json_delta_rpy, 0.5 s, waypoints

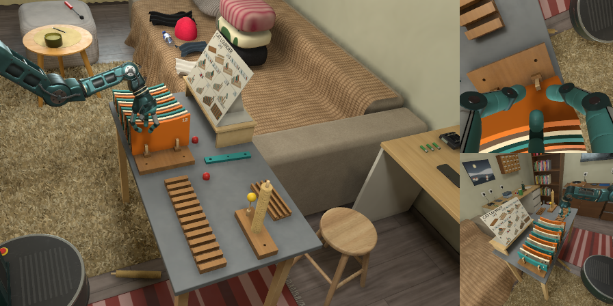R 595 43 989, 0 1 -100, -62 78 1, 29, tips 0 -23 152, 19 11 153, -20 12 152. Base. Camera 283 -1204 2014, 37 65 -66, 91 -41 11

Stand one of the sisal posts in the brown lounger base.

{"arm": {"position": {"x": 1.2, "y": 0.0, "z": 0.7}, "rotation": {"roll": -0.5, "pitch": 0.4, "yaw": -47.3}, "thumb": {"thumb_x": 0.0, "thumb_y": 0.2, "thumb_z": 0.0}, "index": {"index_x": 0.2, "index_y": 0.7, "index_z": 0.2}, "middle": {"middle_x": 0.1, "middle_y": 0.1, "middle_z": 0.1}}}
